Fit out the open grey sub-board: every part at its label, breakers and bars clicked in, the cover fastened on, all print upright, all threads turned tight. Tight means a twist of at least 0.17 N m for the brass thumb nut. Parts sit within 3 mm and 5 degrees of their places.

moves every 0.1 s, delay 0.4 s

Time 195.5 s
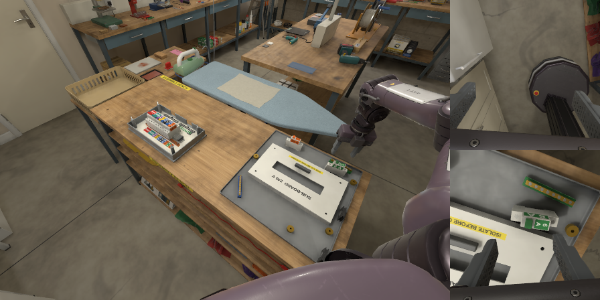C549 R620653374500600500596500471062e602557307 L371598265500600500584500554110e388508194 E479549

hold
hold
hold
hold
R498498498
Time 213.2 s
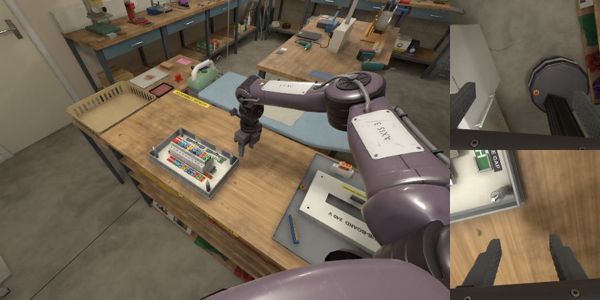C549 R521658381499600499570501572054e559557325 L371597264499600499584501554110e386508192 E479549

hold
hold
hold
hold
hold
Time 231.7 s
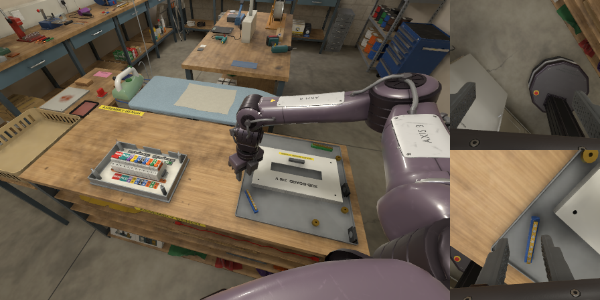C549 R520655347500600500586500551036e580555321 L371599265500600500584500554110e389509194 E479549

R501502499500503500500
hold
hold
hold
hold
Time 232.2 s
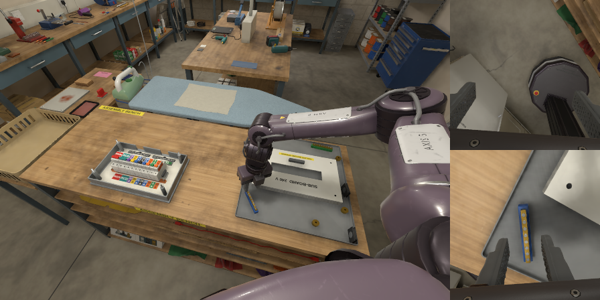C549 R525666343500600500595500532036e585560318 L372600265500600500584500554110e389509194 E479549

R500500500
R498500500
hold
hold
hold
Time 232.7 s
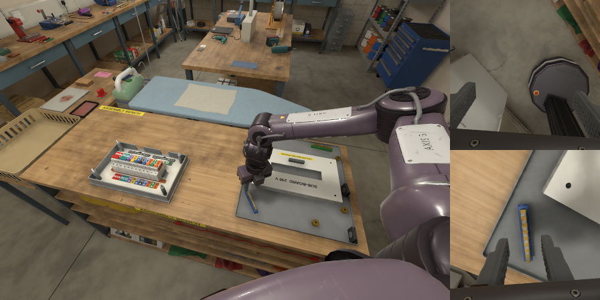C549 R525666343500600500595500532036e585560319 L371600265500600500584500554110e388509194 E479549

R505513490500499500494
R508528482
R506535486
R503535494501500500500
R501527498
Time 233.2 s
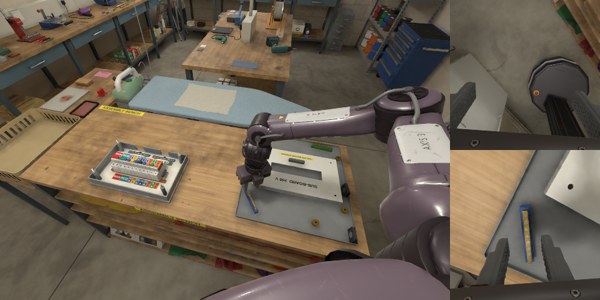C549 R524666343500600500595500532036e585560319 L372600265500600500584500554110e389509194 E479549

R501517499
R501508499
hold
hold
R501499499500500500470
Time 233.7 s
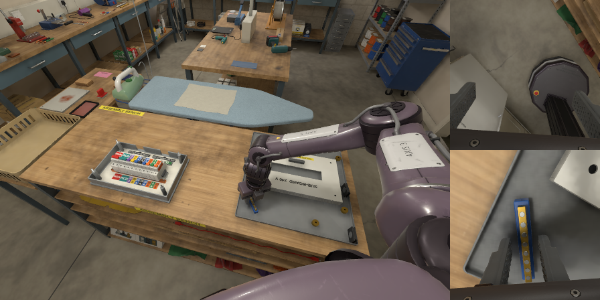C549 R526683338500600500594500533030e583568318 L371600265500600500584500554110e388509194 E479549

hold
hold
hold
hold
hold
hold
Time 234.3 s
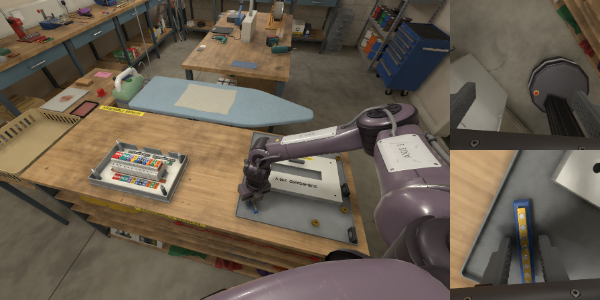C549 R527685338500600500594500533030e582569319 L371600265500600500584500554110e388509194 E479549

hold
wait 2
R501484499
R501467499
R501454500e510477499
R501449499
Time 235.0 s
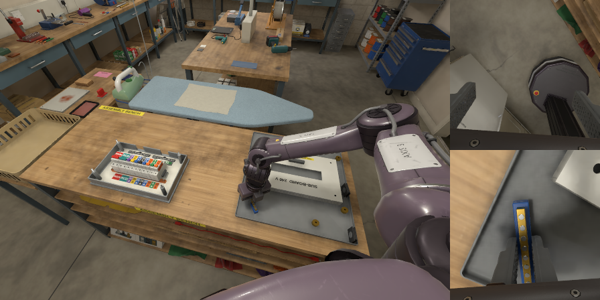C549 R527685338500600500594500533015e582569319 L371600265500600500584500554110e389509194 E479549

R501453499
R500463499
R500480500
hold
hold
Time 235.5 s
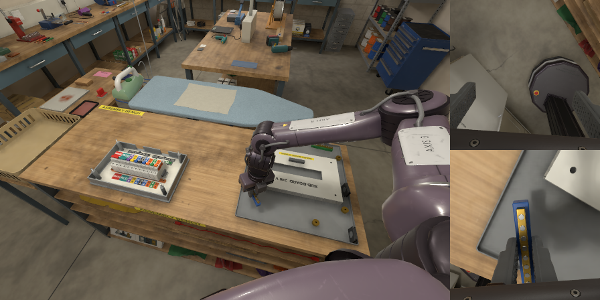C549 R527666338500600501594500533015e588560317 L372599265500600500584500554110e389509194 E479549

R501500499
hold
hold
hold
R501500498
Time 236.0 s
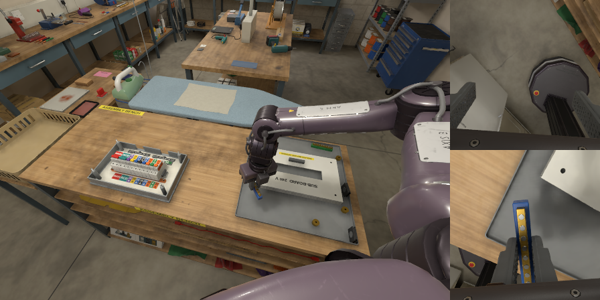C549 R526656338500600500594500533015e590556316 L371599265500600500584500554110e389509194 E479549

hold
R501499499
hold
hold
B502501504
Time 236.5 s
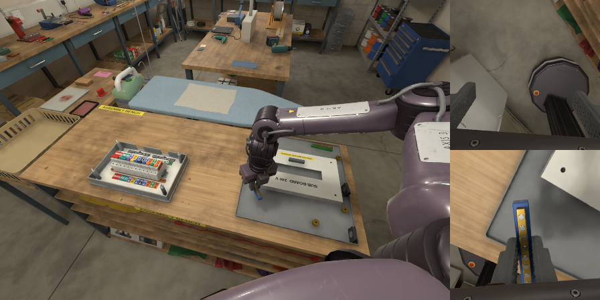C549 R527656338500600500594500533015e590556316 L371599265500600500584500554110e389509194 E479549

B508506514
B517512527
B525518541
B531523553
B536528562
B540531568
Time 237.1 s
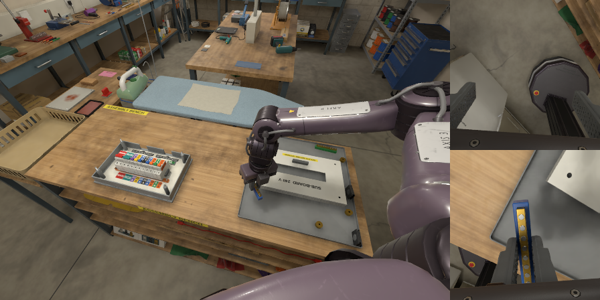C549 R526656338500600500595500533015e590556315 L371599265500600500584500554110e387509196 E479549

B541532571
B540531571
B537530567
B534527560
R502499498 B529523551
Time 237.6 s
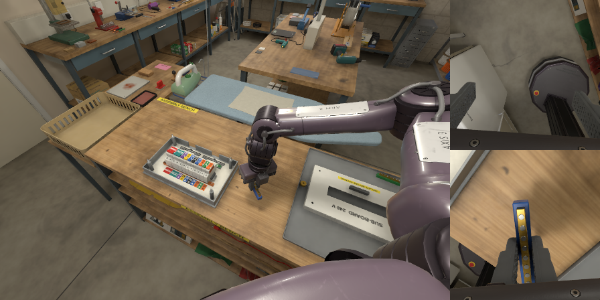C549 R526656338500600500594500533015e595556311 L371599265500600500584500554110e390509195 E479549

B523517539
B515511526
B507504512
hold
hold
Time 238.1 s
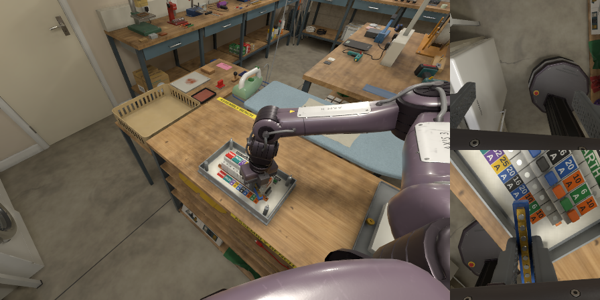C549 R527656337501600500594499533015e595556313 L372600264501600500584500554110e391509194 E479549

hold
hold
hold
hold
hold
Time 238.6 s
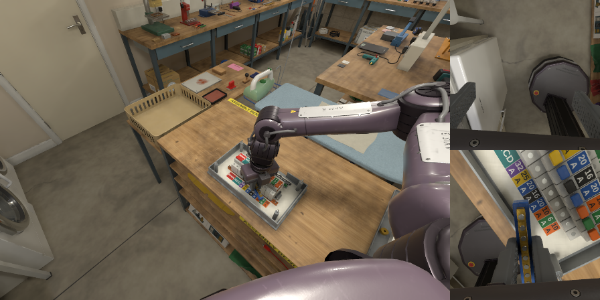C549 R526656338500600500595500533015e589556316 L371599265500600500584500554110e388509194 E479549

hold
hold
R503490511500494500500
R504482526500489500500
R506484543500487500500
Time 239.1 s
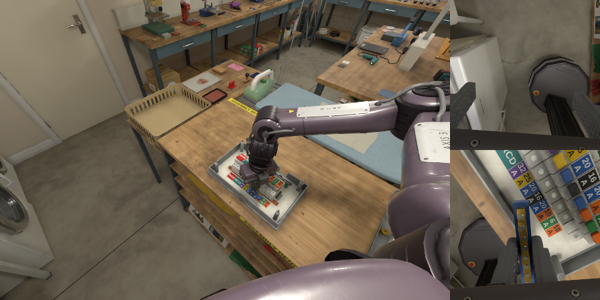C549 R527656338500600500594500533015e591556316 L372599265500600500584500554110e389509194 E479549

R509491555500487500500
R510496560500487500500
R511500561501487500500
R510506557501487500500
R509513550501487500500
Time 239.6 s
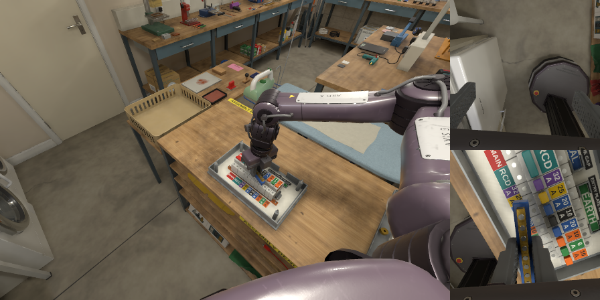C549 R529651353500600500588500548015e589554317 L371599265500600500584500554110e389509194 E479549

R506523534501489500500
R504533516501492500500
R502539505501495500500
R501539499
R502531498
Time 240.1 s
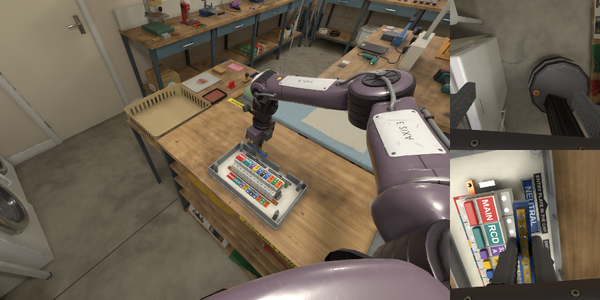C549 R534655383500600500574500567015e572555324 L372599265500600500584500554110e389509193 E479549

R502520498
R501509498
R500502498
hold
hold
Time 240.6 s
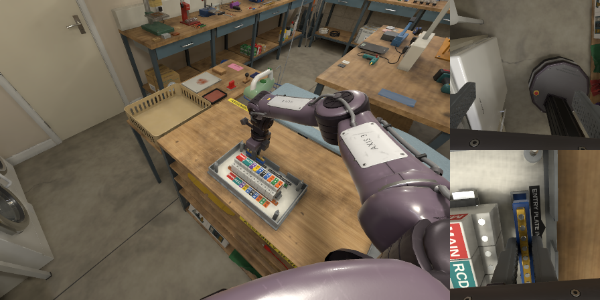C549 R534673386500600500570500572015e561567325 L372599265500600500584500554110e389509193 E479549

R501507497
R500515497
R500514497
R500508498500500500500
R501504499
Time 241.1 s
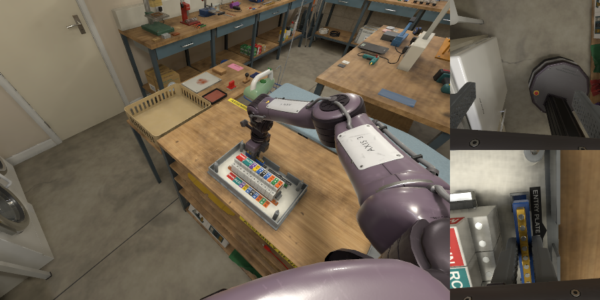C549 R534675386500600500570500572015e560568325 L372599265500600500584500554110e389509193 E479549

R500501499
R500500499
R500500499
R501501498
R502501498
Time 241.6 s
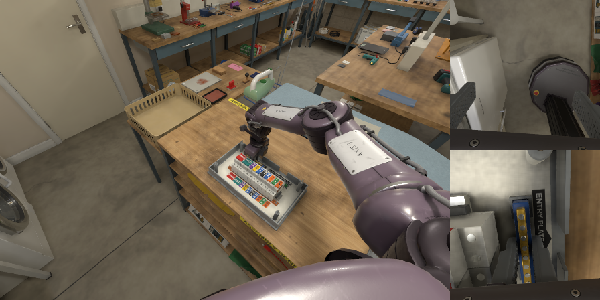C549 R534681386500600500570500572015e557573324 L372599265500600500584500554110e389509193 E479549

hold
hold
hold
R502506497
R501510497
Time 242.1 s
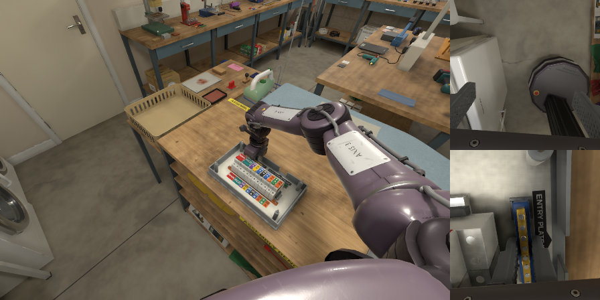C549 R534682386500600500570500572015e556573325 L372599265500600500584500554110e389509194 E479549

R502513497
R502516497
hold
R501514498
R502509498
R502502498
